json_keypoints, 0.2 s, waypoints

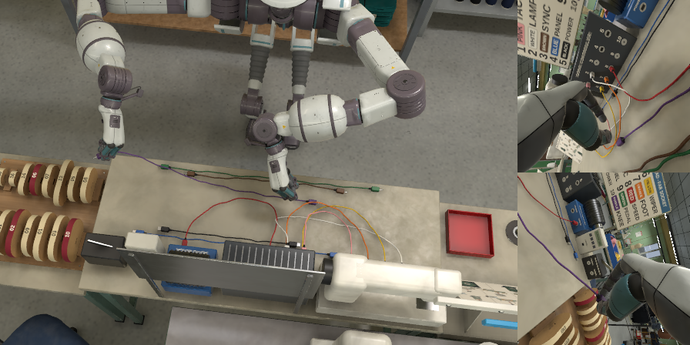R 745 -516 200, 32 -48 -81, 90 43 9, 3, tips 20 41 153, 25 73 155, 9 56 79. L 749 122 96, 5 58 -81, -99 -5 -10, 8, tips 22 -38 153, 23 -79 155, 8 -55 93. Base. Camera 1466 73 1757, -42 -4 -91, -13 99 1
{"right": {"points": [706.4, -457.3, 297.8, 734.7, -520.4, 199.1, 754.9, -510.6, 201.2], "thumb": [20.3, 41.3, 152.9], "index": [24.6, 72.6, 154.5], "middle": [8.9, 55.8, 79.4]}, "left": {"points": [742.3, 52.7, 193.7, 734.4, 121.8, 94.9, 762.7, 123.2, 97.7], "thumb": [21.5, -37.8, 153.0], "index": [23.4, -78.8, 154.8], "middle": [8.4, -54.6, 92.6]}, "base": [0.0, 0.0, 0.000]}

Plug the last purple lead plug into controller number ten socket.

{"right": {"points": [697.8, -478.7, 321.8, 733.0, -538.2, 223.2, 750.3, -527.6, 225.1], "thumb": [21.3, 48.9, 150.7], "index": [25.9, 64.2, 151.9], "middle": [8.9, 56.0, 79.0]}, "left": {"points": [745.2, 53.7, 184.7, 737.2, 122.8, 85.9, 765.9, 124.2, 88.8], "thumb": [21.4, -38.0, 152.9], "index": [23.2, -78.7, 154.8], "middle": [8.8, -54.5, 93.0]}, "base": [0.1, 0.1, 0.000]}
